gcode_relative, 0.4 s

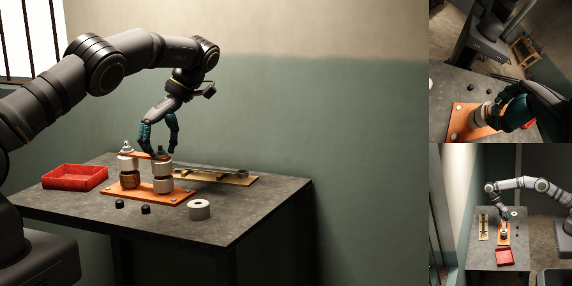R 505 -44 905, 0 -1 -100, -75 66 -1, 27, tips 13 19 104, 20 59 105, 6 58 105. Base. Camera -609 -860 1319, 82 50 -28, 51 -86 -6

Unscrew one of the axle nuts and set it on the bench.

G91 G1 X-0.3 Y0.5 Z0.2 A0.0 B0.1 C-45.8 S26.6
